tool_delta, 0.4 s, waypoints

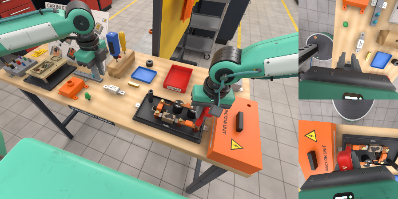R 186 423 282, 1 100 0, -99 1 14, 21. L -196 377 441, 0 100 0, 38 0 92, 18. Base. Camera 546, 0 77 64, 100 0 0

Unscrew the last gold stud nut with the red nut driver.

R501502500499500389479 L500500500 B500500500
